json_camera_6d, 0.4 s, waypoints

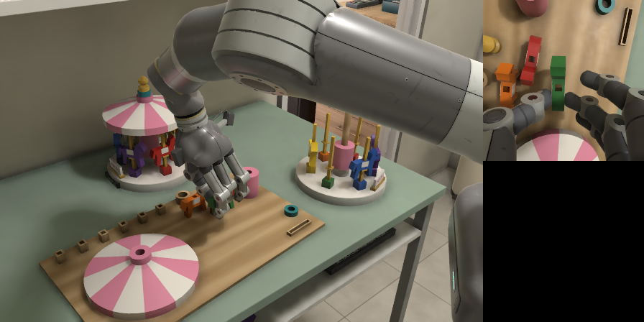R -50 74 957, 23 82 53, 72 22 -65, 11, tips 0 -25 177, 30 30 178, 0 9 176, -30 30 178. Base. Camera 635, 1 -87 -50
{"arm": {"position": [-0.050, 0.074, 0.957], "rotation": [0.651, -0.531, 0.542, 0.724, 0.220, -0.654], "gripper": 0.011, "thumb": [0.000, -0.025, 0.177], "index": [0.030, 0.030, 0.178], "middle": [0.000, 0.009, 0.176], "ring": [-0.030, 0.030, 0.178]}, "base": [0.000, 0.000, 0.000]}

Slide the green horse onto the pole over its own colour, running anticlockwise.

{"arm": {"position": [-0.029, 0.026, 0.950], "rotation": [0.198, -0.544, 0.816, 0.956, -0.075, -0.282], "gripper": 0.000, "thumb": [0.000, -0.012, 0.173], "index": [0.030, 0.030, 0.178], "middle": [0.000, -0.002, 0.171], "ring": [-0.030, 0.030, 0.178]}, "base": [0.000, 0.000, 0.000]}
